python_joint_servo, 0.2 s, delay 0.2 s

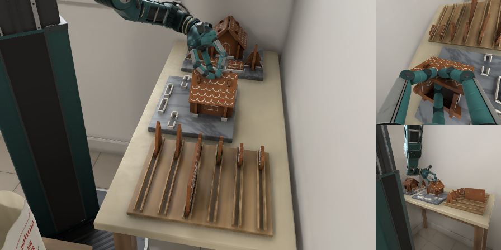R joints -111 39 29 -83 -89 -92, 125 469 141, 74 -3 -67, -58 -54 -61, 9, tips 0 -12 149, 8 5 149, -14 8 151. Torso joints 756. Base. Camera 823 -107 658, -64 45 -62, 54 84 5
arm.servo_j([-1.934, 0.675, 0.499, -1.446, -1.550, -1.613])
arm.gripper.move(0.009)
arm.move_thumb(0.000, -0.012, 0.149)
arm.move_index(0.008, 0.005, 0.149)
arm.move_middle(-0.014, 0.008, 0.151)
torso.move(0.756)
base.move(0.000, 0.000, 0.000)

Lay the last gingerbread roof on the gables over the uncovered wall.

arm.servo_j([-1.947, 0.675, 0.520, -1.441, -1.566, -1.630])
arm.gripper.move(0.038)
arm.move_thumb(0.000, -0.027, 0.152)
arm.move_index(0.024, 0.013, 0.152)
arm.move_middle(-0.023, 0.013, 0.152)
